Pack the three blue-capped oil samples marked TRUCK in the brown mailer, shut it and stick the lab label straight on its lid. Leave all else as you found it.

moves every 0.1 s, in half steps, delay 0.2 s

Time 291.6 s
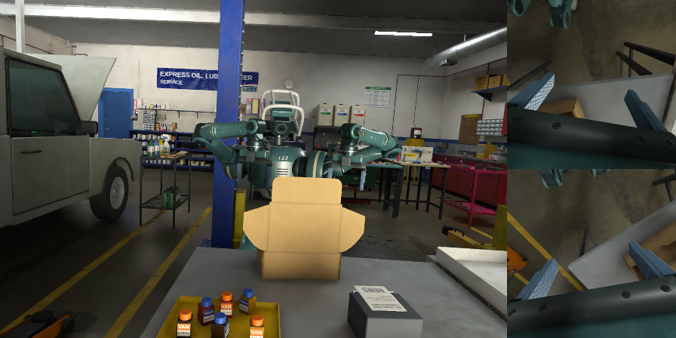C507 R505556574500600500592500460110e448512622 L594556573500600501592500460110e652514619

hold
R500496500 L500496500
R500486500e500486500 L500486500e500486500
R500472500e500470500 L500472500e500472500
R500458500e500460500 L500460500e500460500
R500450500e502456501 L500450500e498454501
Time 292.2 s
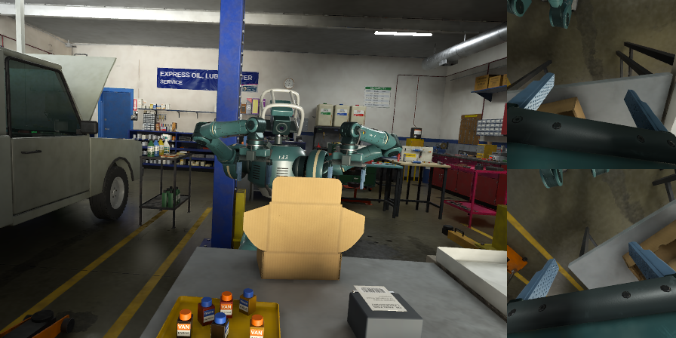C507 R505554574500600501592500460110e448511622 L594553573500600501592500460110e652513619

R500450500e502456501 L500450500e498454501
R500456500e500458500 L500456500e500458500
R500460500e500458500 L500460500e500458500
R500460500e500458500 L500460500e500458500
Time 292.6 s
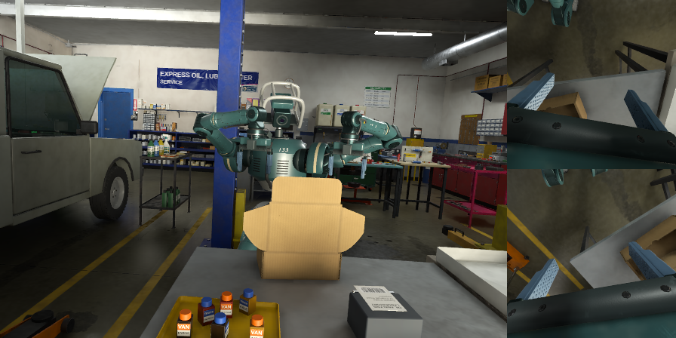C507 R504544574500600500592500460110e448502622 L594543573500600500592500460110e651504619

R500460500e500460500 L500458500e500458500
R500460500e500460500 L500460500e500460500
R500462500e500462500 L500462500e500460500
R500460500e500460500 L500462500e500460500
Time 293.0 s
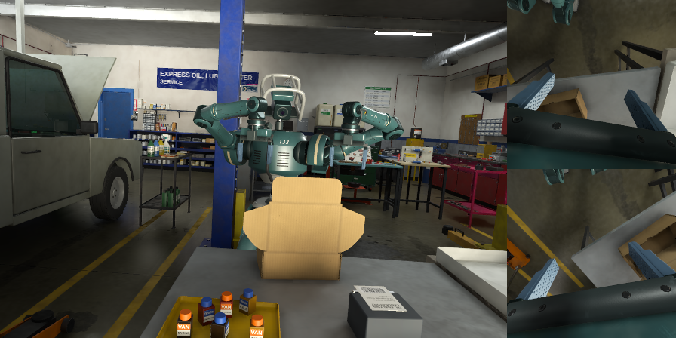C507 R505535574500600500592500460110e448493622 L594534573500600501592500460110e651495619

R500460500e500460500 L500460500e500460500
R500460500e500460500 L500460500e500460500
R500466500e499462498 L500464500e501462498
R500476500e498466499 L500474500e503468497
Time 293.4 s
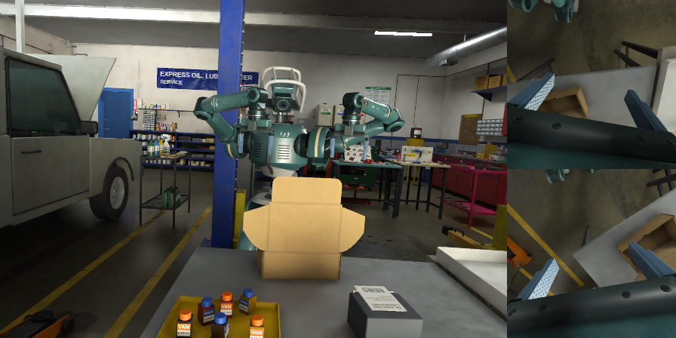C507 R505526574500600501592500460110e448484622 L594526573500600501592500460110e651486619

R500488500
L500498500
hold
hold
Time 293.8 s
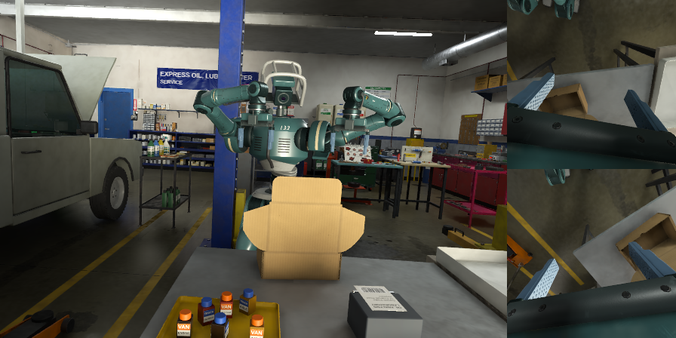C507 R505522574500600500592500460110e448477622 L594522573500600501592500460110e652480619

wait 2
L499500498
L500504492499500504500
L501508483499498511500
L501514475499498517500e515544487
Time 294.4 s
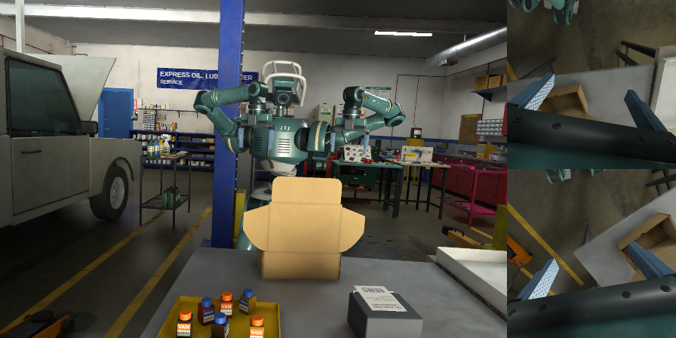C507 R505522574500600500592500460110e448478622 L594522573500600501592500460110e652480619

L497520468500498521500e517558478
L492526461500498523500e512566471
L484532453501500525500e508576464
L472538448499504525500e498580452
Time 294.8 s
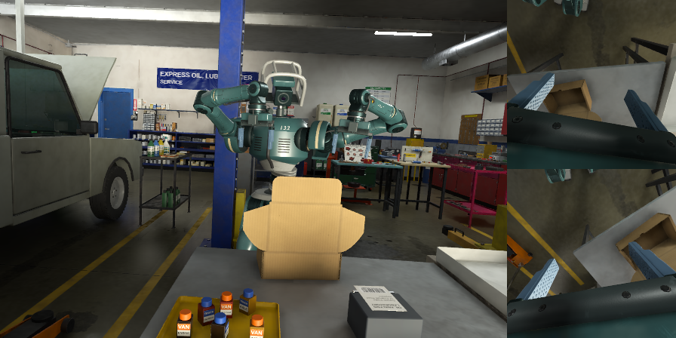C507 R505522574500600500592500460110e448477622 L594525568489599500591510461110e655489616

L458542444499506523500e491582442
L445544441500510521500
Re500500500 L429542442499514519500e464570427
L415540446498516515500e455556424
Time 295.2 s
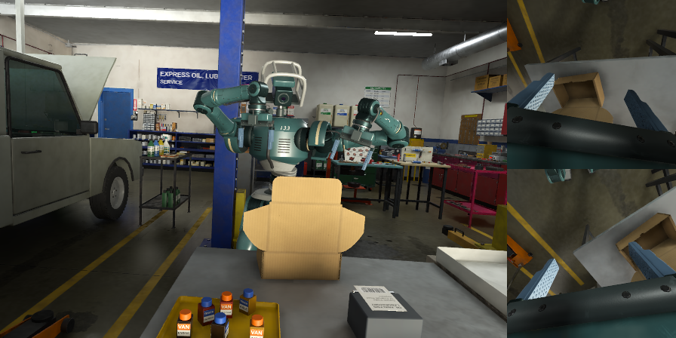C507 R505522574500600500592500460110e448477622 L588533557471596501587527459110e654505607

L404532449495518510500e441544420
L398528457493522506500e433536422
L397520464492522502500e431520429
L402514471489520499500e431504437
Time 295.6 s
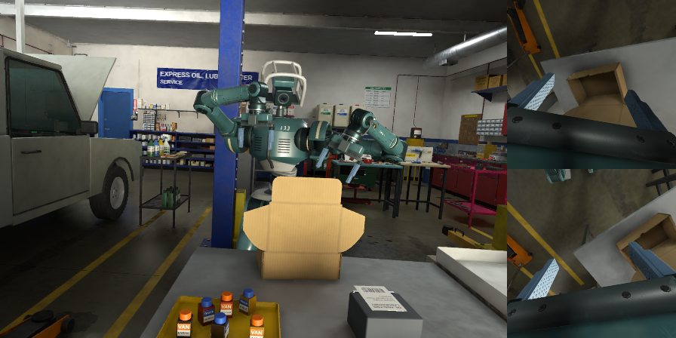C507 R505522574500600500592500460110e448478622 L571541545461592504578536449110e644519590

L410510477488520495500e434492445
L420506484488518493500e438488454
L434502488488514493500e447484463
L452498491490510495500e459486475
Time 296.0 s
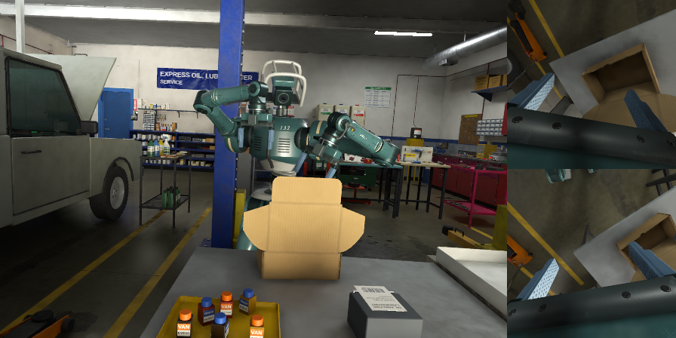C507 R505522574500600500592500460110e448477622 L550545539462593505569531435110e629520575

R500500500 L467498495493508496500e470492484
L482500497e485494492
hold
hold
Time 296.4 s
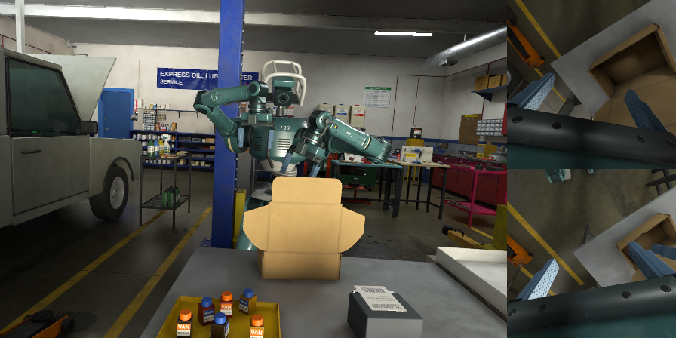C507 R505522574500600500592500460110e448477622 L538545537467594501564523427110e620518569

hold
hold
R508500500500504494500
R516500499502510485500
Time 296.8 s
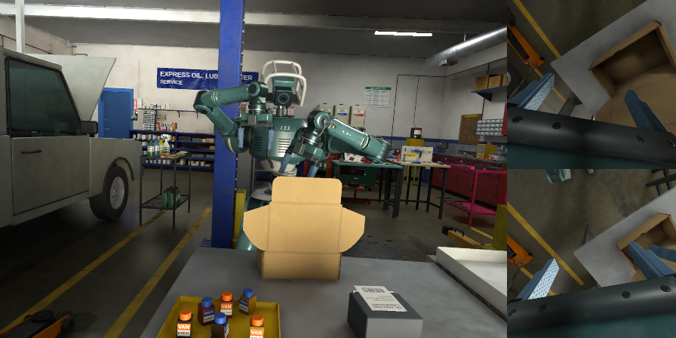C507 R504522574500600501592500460110e448477622 L537545536467594501564523426110e619517569

R530496497504520470500
R544492493506528457500
R555480490511540445500
R560466484517548432500
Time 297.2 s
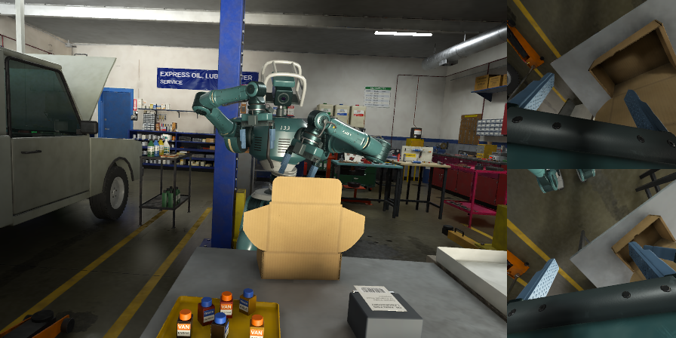C507 R508522574512599501588490453110e446480622 L538545536467594501564523426110e619517569

R558448477522554427500
R547434469528556425500
R532422461532558426500
R516418454535556427500e465536515
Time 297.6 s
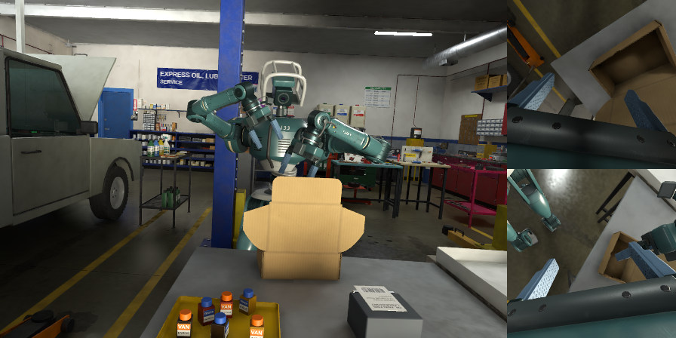C507 R520515570555583501555464425110e439489622 L538545536467594501564523426110e619517569

R497414447537554428500
R480412441542554429500
R460414435544552429500
R442420432545548428500
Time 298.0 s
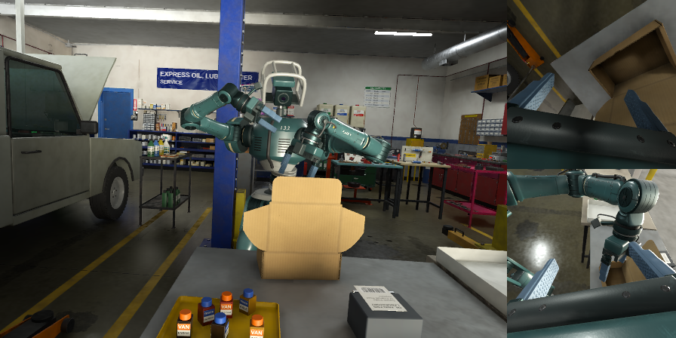C507 R524497561588545487500472404110e432497624 L538545536467594501564523426110e619517569

R425428428547546428500
R410436429547546428500
R394448429547544428500
R381462431547542426500
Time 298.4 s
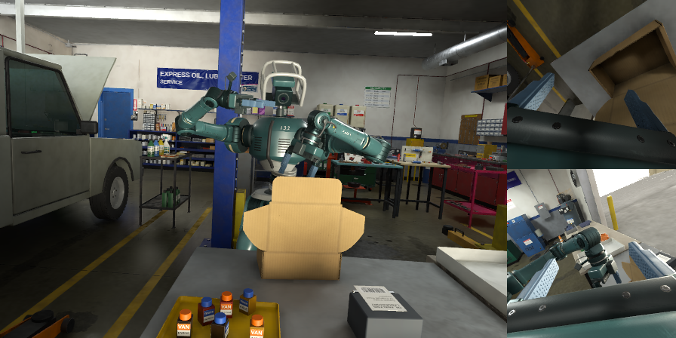C507 R513480546592505461461518410110e426503628 L537545536467594501564523426110e619517569

R371478436547540426500
R366492442545540426500
R362506449544538429500
R360518458542536429500
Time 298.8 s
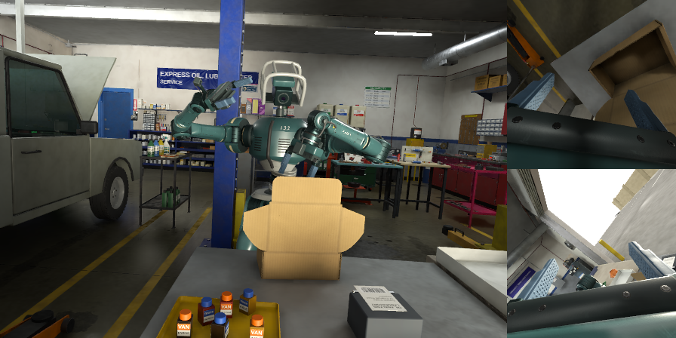C507 R492472533574482435458563435110e420507634 L537545536467594501564523426110e619517569

R359532467540534430500
R362544476538534430500
R366556485536534431500
R371566494535536433500
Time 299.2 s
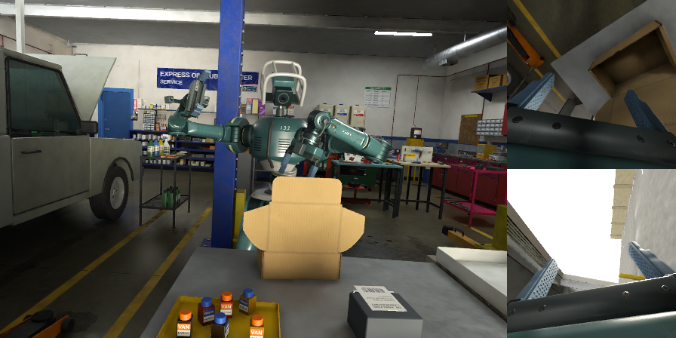C507 R459475522537477410494596473110e415504641 L537545536467594501564523426110e619517569

R376576503535536433500
R381584512533536434500
R388592523533536434500
R395598533533536434500
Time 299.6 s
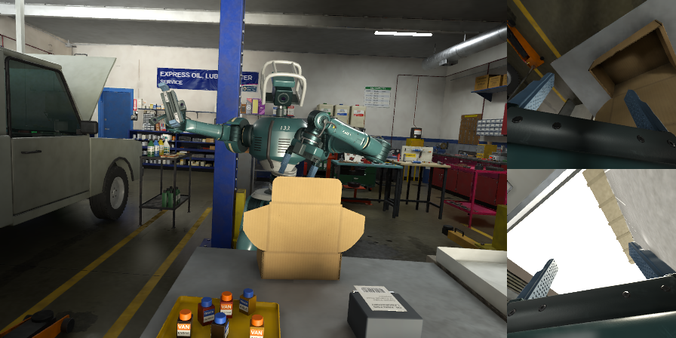C507 R434487520507490401533594493110e411501648 L537545536467594501564523426110e619517569

R404602543531538435500
R413606553531540435500
R424610562531540437500
R434612572531542437500
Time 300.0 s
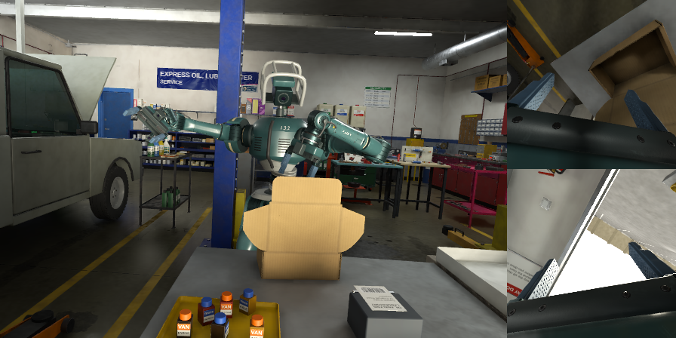C507 R407510527479521405577563498110e408500654 L538545536467594501564523426110e619517569

R445612583534544438500
R458608590534546438500
R471604600536546439500
R480600608537548441500e491510532
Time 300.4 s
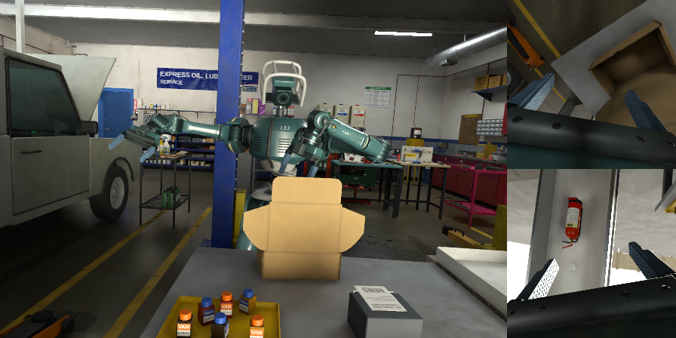C507 R393533542470555422595524480110e406503660 L537545536467594501564523426110e619517569

R492590613537548443500e492502529
R502578612539546447500
R511558599535538456500
R512542582529530464500
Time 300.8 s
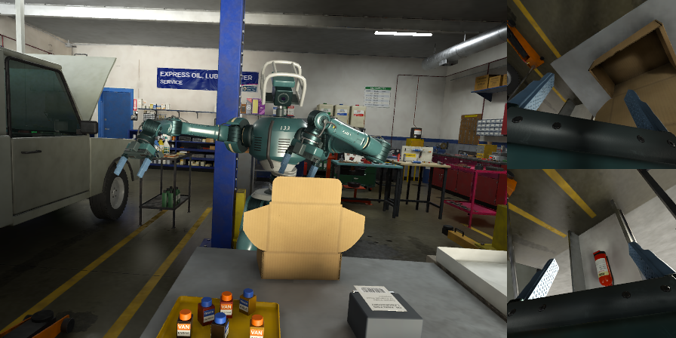C507 R388555565478584451586493449110e403505667 L537545536467594501564523426110e619517569

R511526557520522477500
R506514536513514486500
R505506515507506494500
R501502504
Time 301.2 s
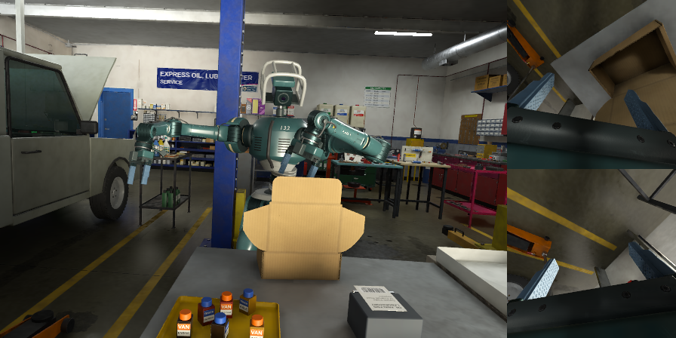C507 R390564582493596474568485428110e402507671 L537545537467594501564523426110e619517569

hold
hold
B501500503
B506500510
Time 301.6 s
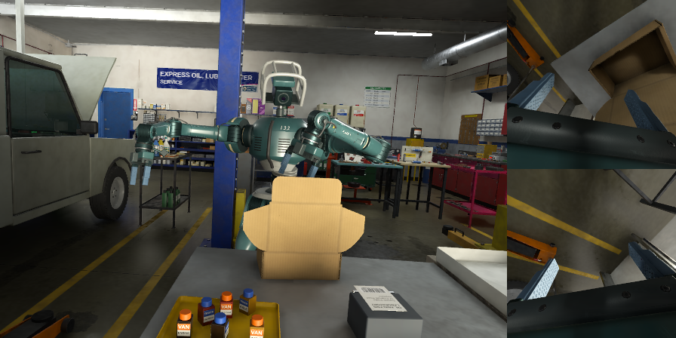C507 R391565584495597477566486426110e402507672 L538545536467594501564523426110e619517569

B512499521
B519499533
B525499545
B530499554
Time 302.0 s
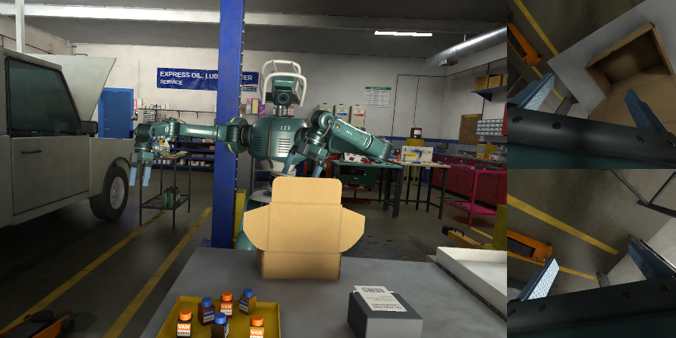C507 R392565578496597477568486428110e401507666 L541545535467594499566523428110e621517569

B535499562
B538499568
B541499574
B543500577
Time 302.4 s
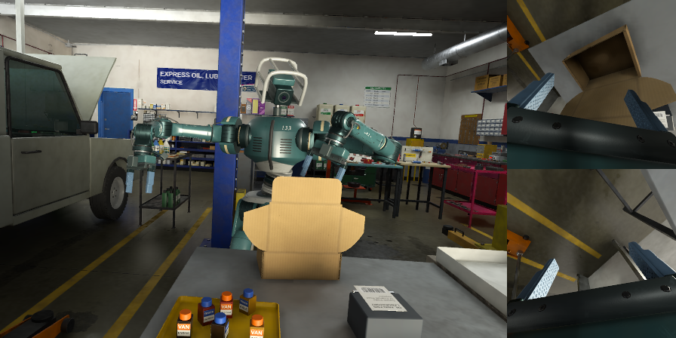C507 R406565541500597476580486442110e399507634 L559545524468594494578523441110e631517572

B544500579
B544500579
B543500578
B541500574
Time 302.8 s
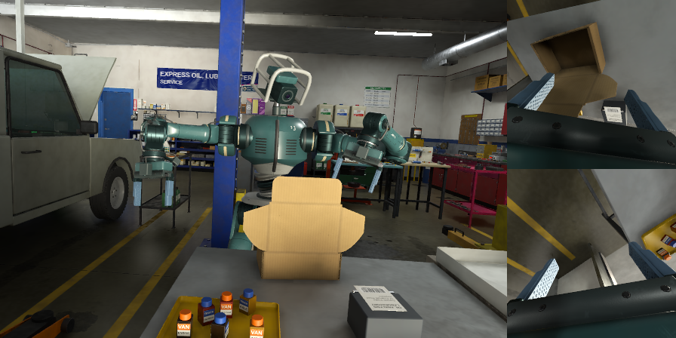C507 R433565497506597477591486462110e404507587 L586545516470594486589523461110e644517579

B538499568
B534499561
B530499553
B525499545
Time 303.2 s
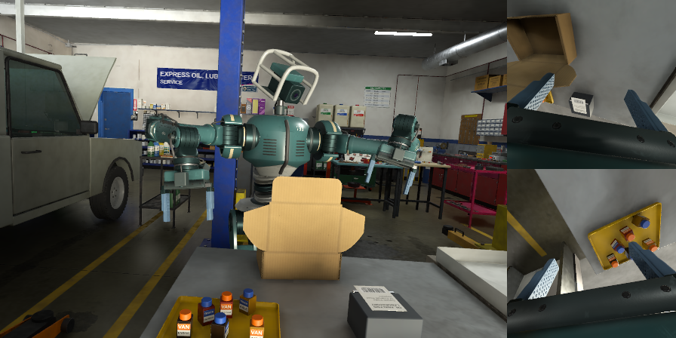C507 R466565463510597479597486482110e420507543 L612545514473594480595523481110e655517589

B519499534
B512499523
B506500511
hold
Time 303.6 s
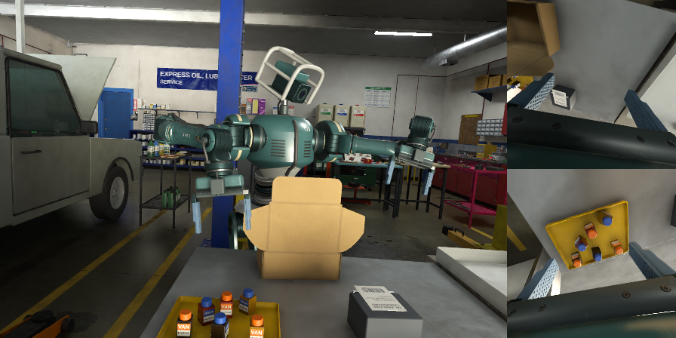C507 R488565447513597481599486494110e434507518 L626545516476594477597523493110e661517596

hold
hold
hold
hold
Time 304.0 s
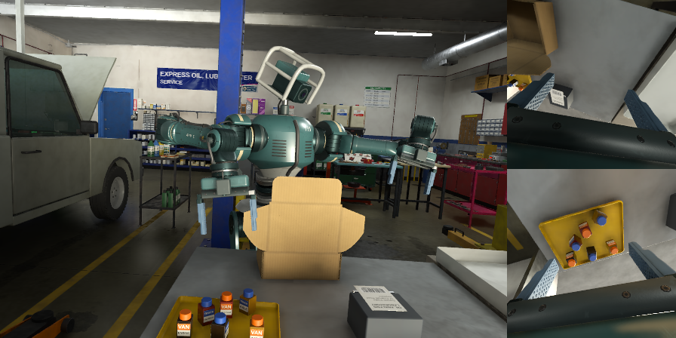C507 R490565446513597481599486495110e437507515 L628545516476594477597523494110e662517597

R509508502499506502460
R520520503497516505460
R538538503497528509460
R552554506496540514460
R556566506492548515460
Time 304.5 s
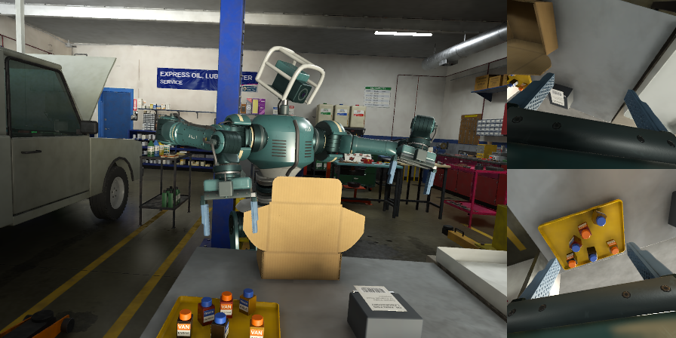C507 R492567446510597479599487490100e438508514 L628545516476594477597523494110e662517597

R552570506490550515466
R542572502491550513500
R529568500491546513500e568522476
R512554497494532508500e549520483
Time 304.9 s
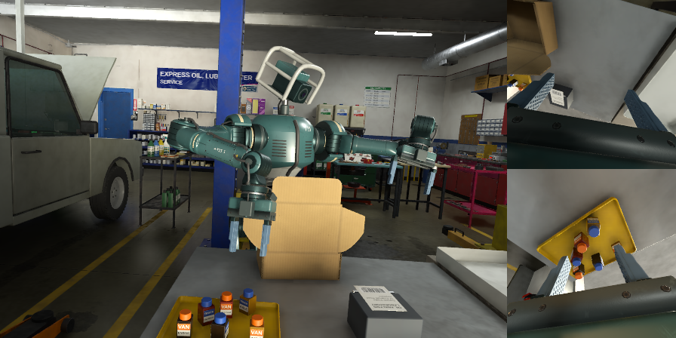C507 R503580447492596474591496459064e450511507 L628545516476594477597523494110e662517597

R500536494497518505500e525514495
R494518495e512510497
Re502500499
R500502500
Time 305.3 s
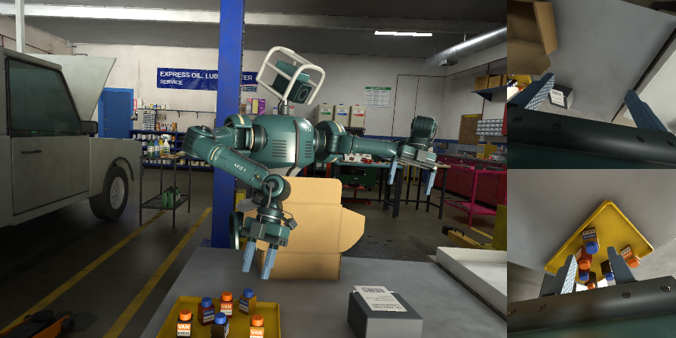C507 R507592447479594474579500438048e461515503 L628545516476594477597523494110e662517597

hold
R500502500
R498510499500502500500
R496520495500504500500
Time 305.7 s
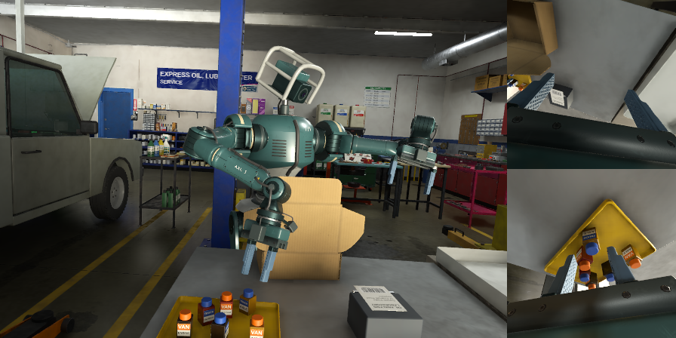C507 R506593446478594474578500438048e462516503 L628545516476594477597523494110e662517597

R493532490500506500500
R490542488
R488544489500504500500
R490538488
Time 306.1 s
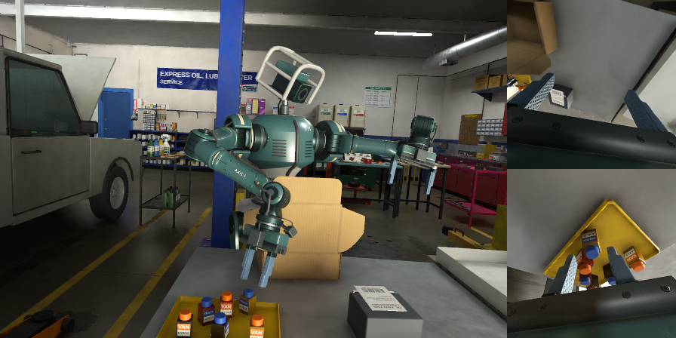C507 R506597445478594474576501436048e463518503 L628545516476594477597523494110e662517597

R493530490
R494524493
R497514497
hold
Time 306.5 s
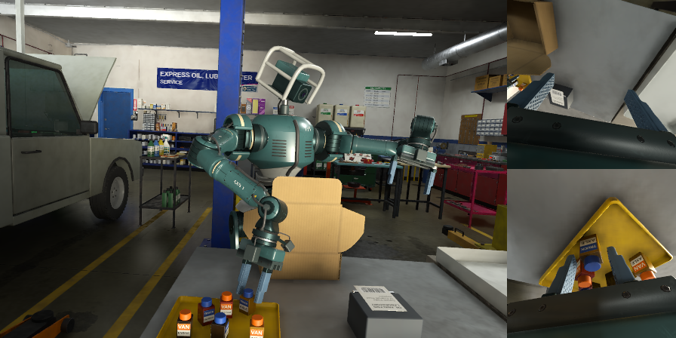C507 R504605443477594475575501434048e465523503 L628545516476594477597523494110e662517597

hold
R500500500498500501477
hold
hold
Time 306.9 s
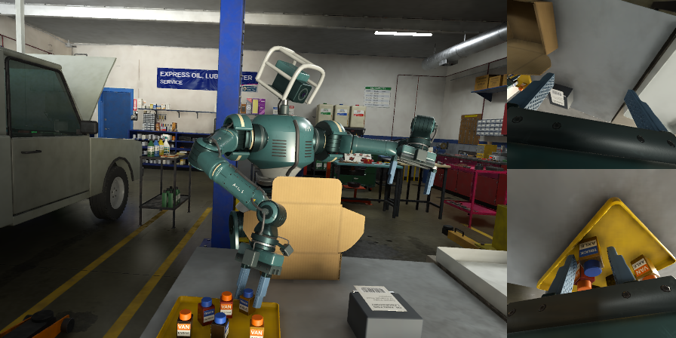C507 R503607442477594475575500434048e466524503 L628545516476594477597523494110e662517597

hold
hold
hold
R500498500500500500494
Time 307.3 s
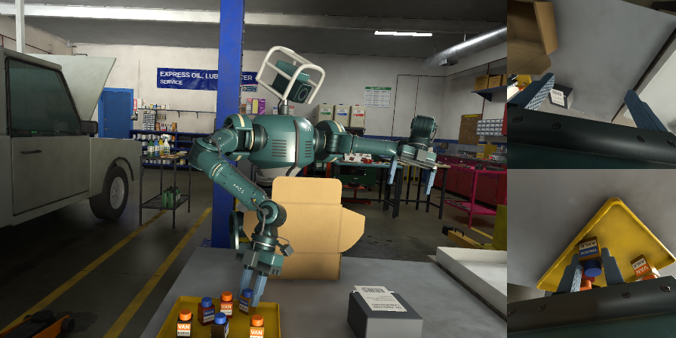C507 R503607442477594474575500434030e466524503 L628545516476594477597523494110e662517597

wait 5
R499486502502498499500
R495468506
R484440515504494499500e462460505
R475420528508490500500e448450509
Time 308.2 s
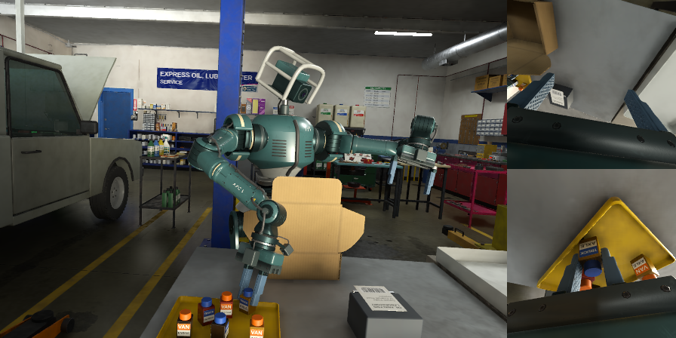C507 R503606443477594474576500435030e465523503 L628545516476594477597523494110e662517597

R463410538513486500500e436448517
R459408545513484500500
R458406550513484500500
R461408553513484500500
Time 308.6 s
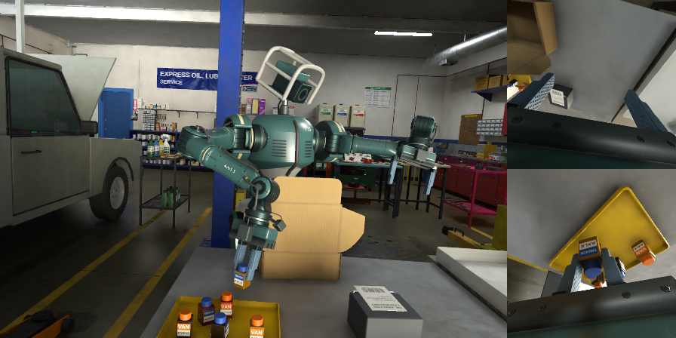C507 R498591448479595477580503440030e455514505 L628545516476594477597523494110e662517597

R467410558512482499500
R473410562512480499500
R481414570512480499500e453472537
R494420577510478499500e458474535
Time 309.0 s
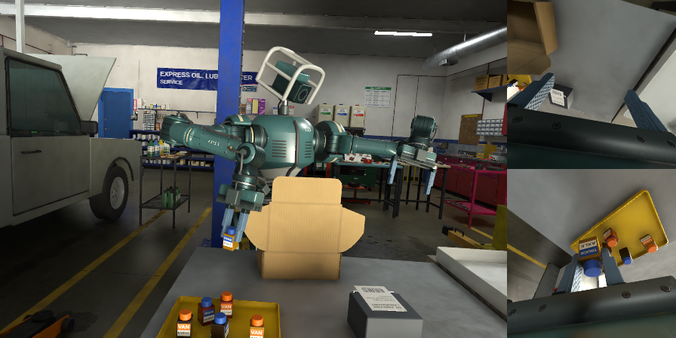C507 R490571459482597482587507451030e440506513 L628545516476594477597523494110e662517597

R512432584510476497500e471480527
R533444590507476496500
R554462590505476496500
R567478586503476497500
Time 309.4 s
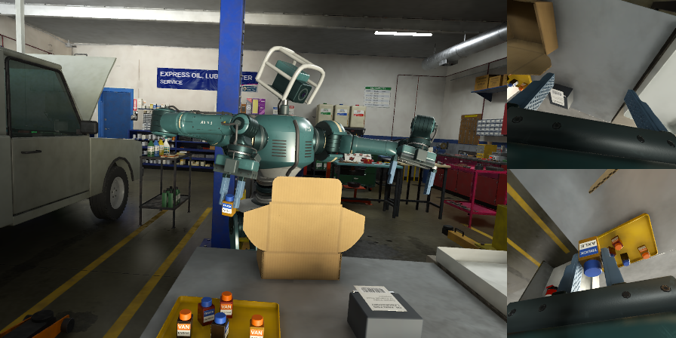C507 R488554475486598486594509467030e431502520 L628545516476594477597523494110e662517597

R580496581503476495500
R589512574500476494500
R592528563496476495500e556486463
R595538553494476495500e565488458
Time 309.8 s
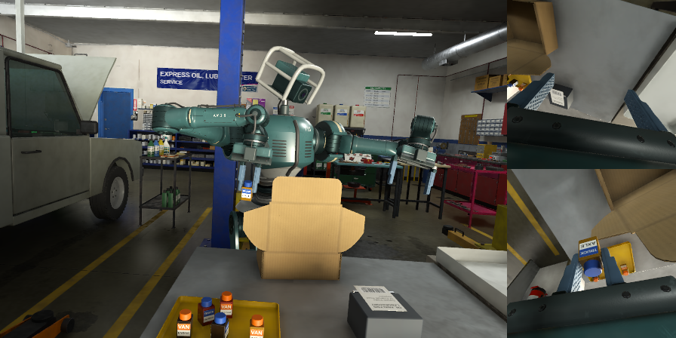C507 R501549493491599486598506484030e433499519 L628545516476594477597523494110e662517597

R596546543494476493500e575498457
R596554534492476494500
R595560524490476495500
R593564518490476495500
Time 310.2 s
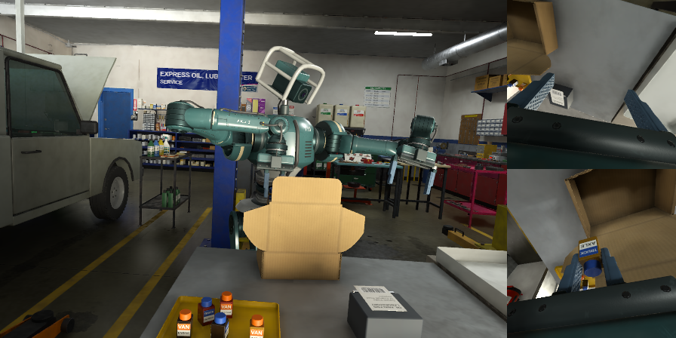C507 R521556505497598482600503501030e447497510 L628545516476594477597523494110e662517597

R592566515490478495500
R589568511488478495500e592528479
R584570509486480496500
R576564505489482497500
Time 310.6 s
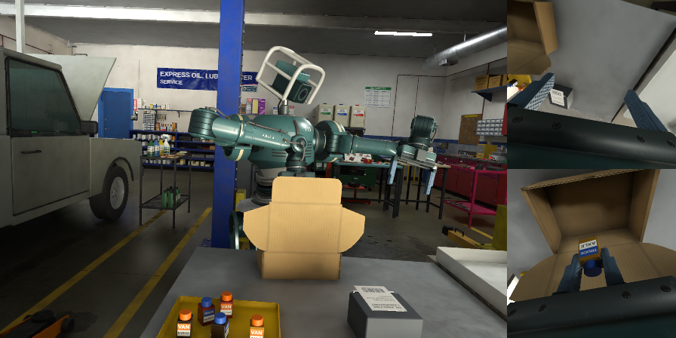C507 R541570510505597475598500518030e467503502 L628545516477594477597523494110e662517597

R555550503491486498500
R533534499493492498500
R515518500498496499500
hold
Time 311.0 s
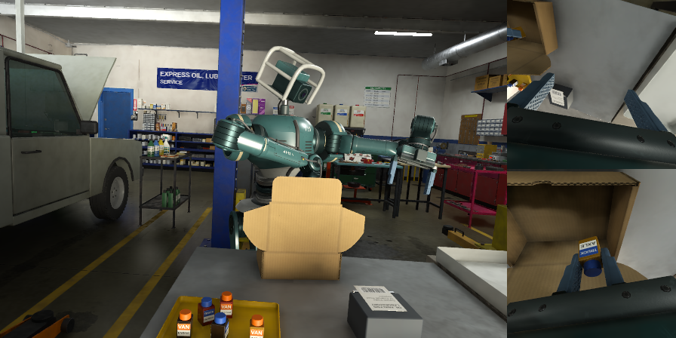C507 R556583511510594469595500531030e484509501 L628545516476594477597523494110e662517597

hold
hold
R498514499
R496530499
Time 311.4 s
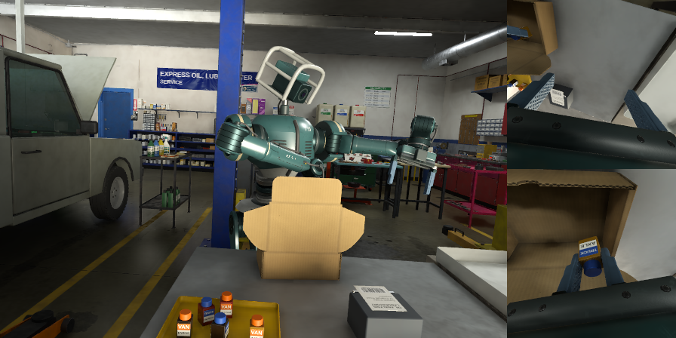C507 R558585511511594468594500533030e486511501 L628545516476594477597523494110e662517597

R496554501
R498572501e509538502
R499582502e514544504
R498574501e510544505
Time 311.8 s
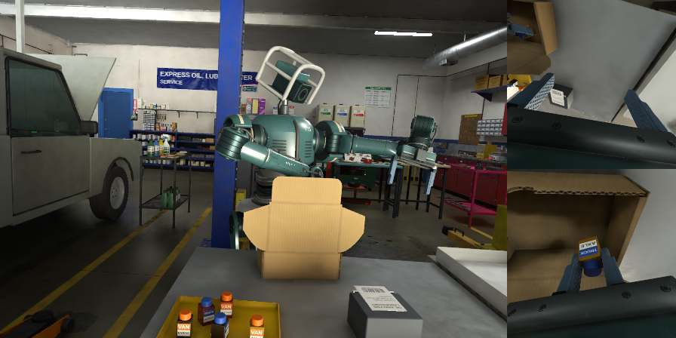C507 R557593512511594468595500533030e486515501 L628545516476594477597523494110e662517597

R498552501e507528504
R500528500500500500511
R500510500
hold
